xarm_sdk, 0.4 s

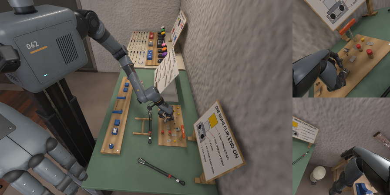R 477 -283 532, 0 0 -100, 100 0 0, 96, tips 17 -13 122, 29 106 123, 6 107 125, -18 107 121. L 509 305 34, 0 0 -100, -97 -25 0, 4, tips 17 -32 108, 25 -61 110, 6 -44 75, -13 -40 67. Base. Camera 671 -300 794, -34 65 -68, 88 47 2
right.set_servo_cartesian([477.3, -282.6, 531.5, -180.0, 0.0, 90.0])
right.set_gripper_position(850)
right.move_thumb(16.8, -12.7, 121.9)
right.move_index(29.1, 106.0, 123.5)
right.move_middle(5.6, 107.0, 124.6)
right.move_ring(-18.0, 106.8, 121.1)
left.set_servo_cartesian([509.4, 305.2, 33.9, -180.0, 0.0, -75.6])
left.set_gripper_position(37)
left.move_thumb(17.2, -31.6, 108.0)
left.move_index(25.2, -60.7, 109.5)
left.move_middle(5.6, -43.8, 74.7)
left.move_ring(-13.1, -40.0, 66.5)
base.move(0.0, 0.0, 0.0)

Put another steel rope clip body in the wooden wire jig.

right.set_servo_cartesian([477.2, -282.8, 531.5, -180.0, 0.0, 90.0])
left.set_servo_cartesian([509.7, 305.1, 31.3, -179.9, 0.0, -75.6])
left.set_gripper_position(42)
left.move_thumb(17.3, -31.3, 107.9)
left.move_index(25.5, -60.7, 109.5)
left.move_middle(5.6, -43.9, 74.3)
left.move_ring(-13.2, -40.2, 66.3)
